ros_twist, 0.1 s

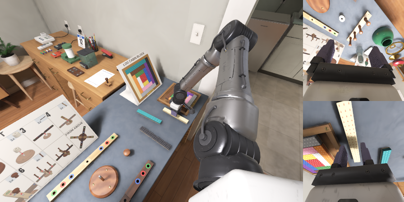R 124 -621 49, 0 0 -100, 43 90 0, 37. L 479 42 335, 0 0 -100, 0 100 0, 94. Base. Head -79 47. Camera 175 -78 710, 13 -67 -73, -98 -19 0

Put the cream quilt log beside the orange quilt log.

right_twist: {linear: {x: -0.009, y: 0.000, z: -0.090}, angular: {x: 0.00, y: 0.00, z: 0.00}}
right_gripper: {position: 0.037}
left_twist: {linear: {x: 0.000, y: 0.000, z: 0.000}, angular: {x: 0.00, y: 0.00, z: 0.00}}
left_gripper: {position: 0.094}
cmd_vel: {linear: {x: 0.000, y: 0.000}, angular: {z: 0.00}}
head: {pan: 0.00, tilt: 0.00}
